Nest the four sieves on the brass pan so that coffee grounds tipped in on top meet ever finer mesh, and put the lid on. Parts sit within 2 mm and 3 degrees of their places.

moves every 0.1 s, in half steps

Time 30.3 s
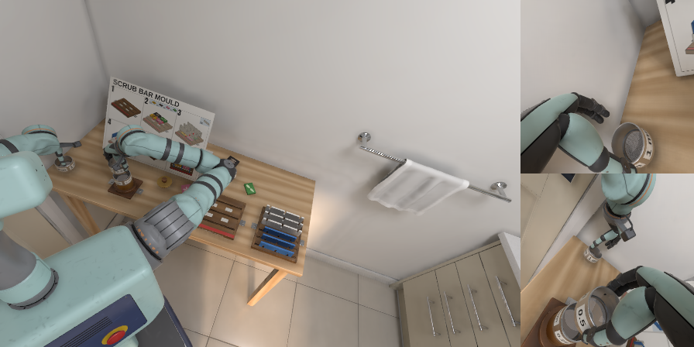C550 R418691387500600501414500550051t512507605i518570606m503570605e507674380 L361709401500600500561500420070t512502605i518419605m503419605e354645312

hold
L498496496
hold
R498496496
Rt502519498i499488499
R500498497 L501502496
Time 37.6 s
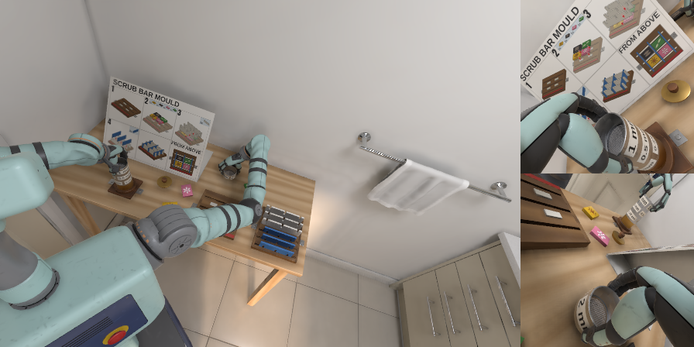C550 R516720417500600500401500488051t513507605i517571606m503570605e533687352 L418693387500600500486500401055t511496604i518429605m504429605e361635314

Lt500501500i500498500m500498500
Lt500502500i500497500m500497500
Lt500504500i500495500m500495500
Lt501503500
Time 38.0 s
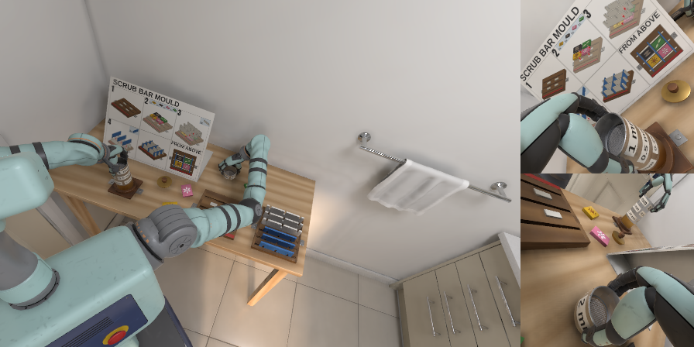C550 R516720417500600500401500488051t513507605i517571606m503570605e533687352 L418693387500600500486500401061t512499604i518425605m504425605e361635314

Lt501501500
hold
R500494497 L500492497t501502500i500497500m499497500
R497478494 L500474497t500503500i500496500m499496500
R491460486e508490497 L498454496500498500500t500503500
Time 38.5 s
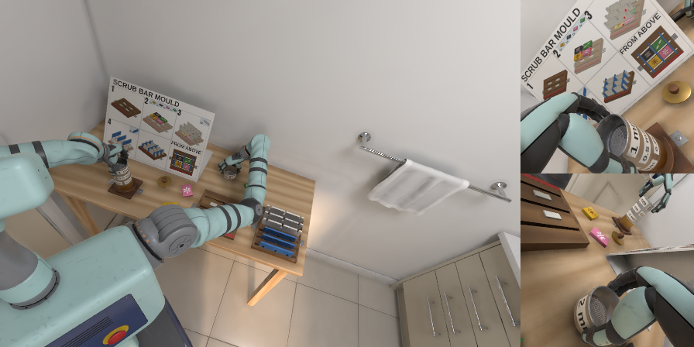C550 R516718417500600500401500488051t513507605i517571606m503570605e533686351 L418691388500600500486500401067t513501604i518421605m503421605e361634314

R472444468 L493448485500494500500m500498500
R449436452 L484450471500488500500
R434436445 L471452450500482500500
R424438447 L459454430500476500500
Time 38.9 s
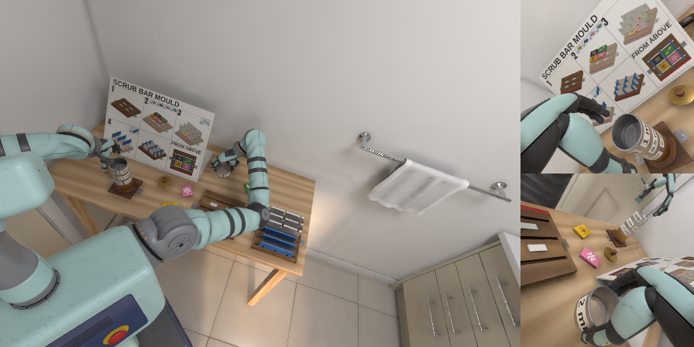C550 R506706408500600501401501488051t513507605i517571606m503570605e539683345 L414681382500600500495500400070t512502604i518419605m503419605e356625310

R418442450e508490494 L454458420500472500500e464432457
R415444452e503488506 L454462418499472501500
R413446458e499486516 L457464418499472501500
R410450461e493486524 L460466420497474500500
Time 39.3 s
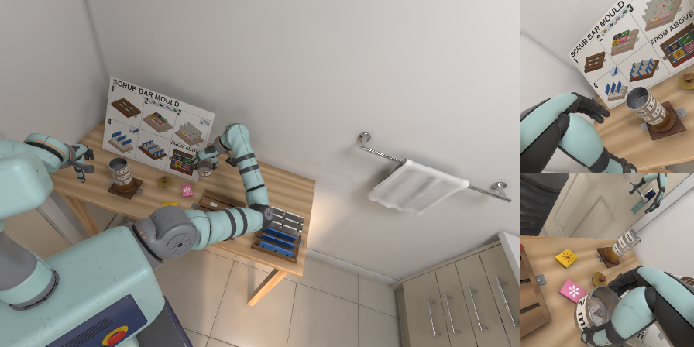C550 R490695399501600501401501488051t513507605i517571606m503570605e540680345 L406673366500600501513501401070t512502604i518419605m503419605e348610299

R406452463e488480536 L470474433497480500500
R402454467499500501500e481478546 L480482451499486501500
R402456473e476474554 L489490473
R399458475e470468560
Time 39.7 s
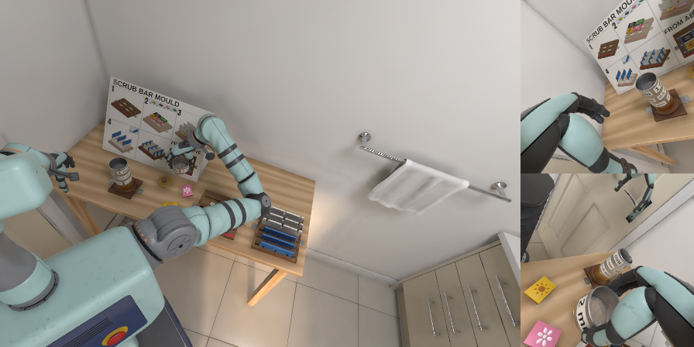C550 R467684391501600500401501488051t513507605i517571606m503570605e537675355 L400668353500600501527501404070t512502604i518419605m503419605e346602292

R398462480e465460563
R395464483e456456566 L500496497
R394466484e446454568
R395470488500500503500t500519498i500488499e436454567
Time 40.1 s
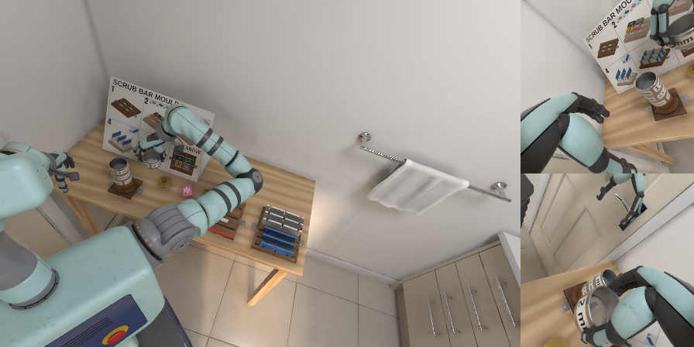C550 R444678387501600500401501488051t513507605i517571606m503570605e527664369 L400668354500600500527500404070t512502604i518419605m503419605e346602292

R392474494e427466565
R395482497e414486561
R414494501
R438502501
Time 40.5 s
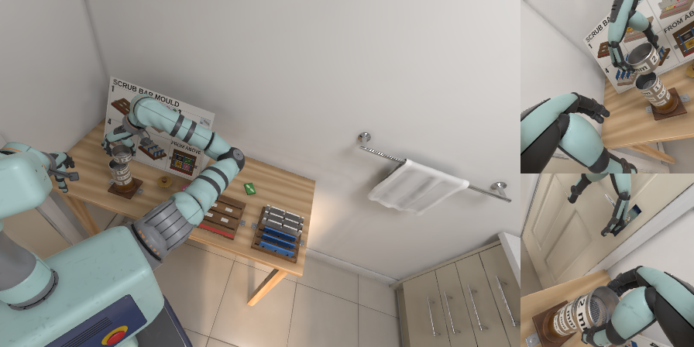C550 R422675387501600499401501488051t513507605i518571606m503570605e510659382 L400668354500600500527500404070t512502604i518419605m503419605e346602292

R467502499
R490498499
hold
hold
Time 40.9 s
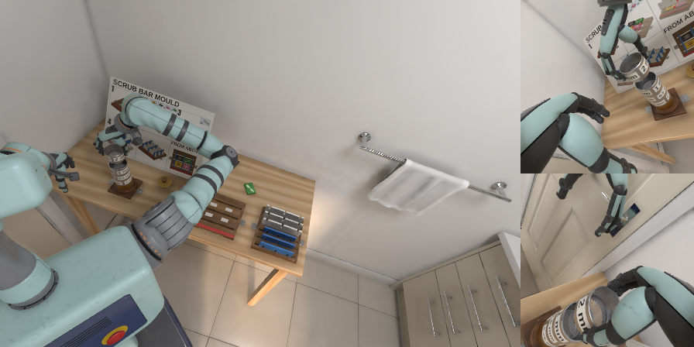C550 R418676387500600500401500488051t513507605i518571606m503570605e506661384 L400668353500600500527500404070t512502604i518419605m503419605e346602292

R500510497
R500524497
R500524497
R500520497
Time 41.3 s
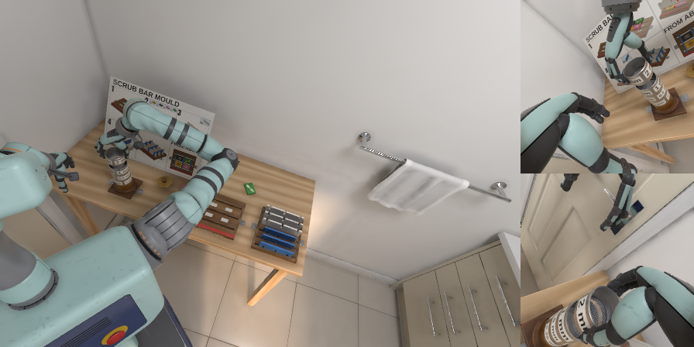C550 R418680387500600500401500488051t513507605i518571606m503570605e507664383 L400668353500600500527500404070t512502604i518419605m503419605e346602292

R501516496
R500512497
R498512496
R498510496
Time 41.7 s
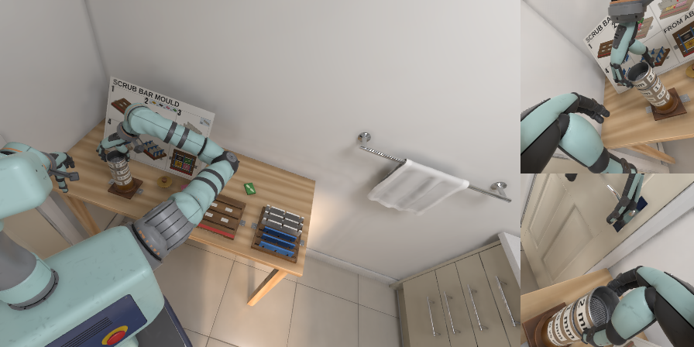C550 R418684387500600500401500488051t513507605i518571606m503570605e508666382 L400668353500600500527500404070t512502604i518419605m503419605e346602292

R499504499
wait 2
Rt501514499i500491499m500494499
Rt500505500i500497500m500498500
Rt500499500i500501500m500501500
Rt500499500i500502500
Rt500499500i500502500m500502500
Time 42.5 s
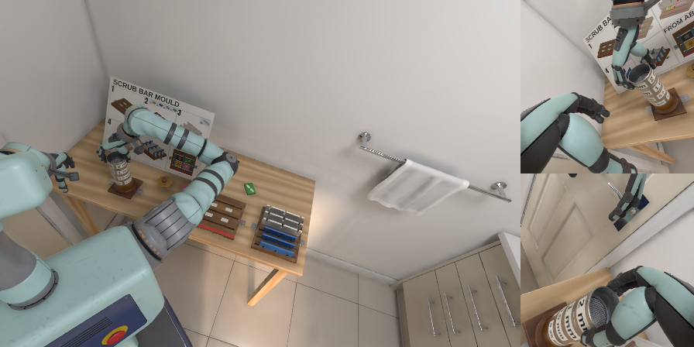C550 R418685387500600500401500488056t513504605i518573606m503572605e508667382 L400668353500600500527500404070t512502604i518419605m503419605e346602292

Rt500498500i500502500m500503500
Rt500497500i500503500m500504500
hold
R500492497t500498500i500503500m500504500
R500470497t500496500i500505500m500505500
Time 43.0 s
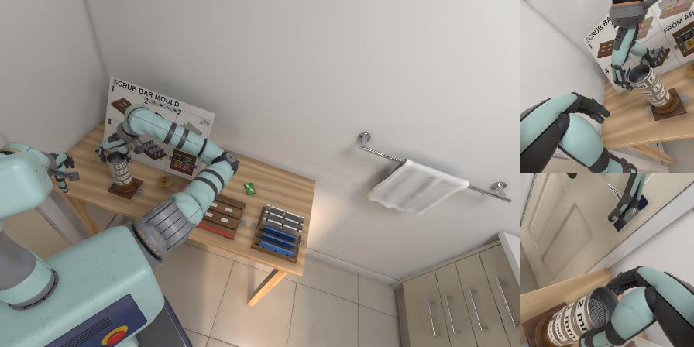C550 R418684387500600500401500488062t513502605i518576606m503577605e508666382 L400668353500600500527500404070t512502604i518419605m503419605e346602292

R501448499
R510446510500504500500e500472506
R522458526500512500500t500502500i499498500m500497500e510480498
R542490543500522500500t500508500i499492500m500491500
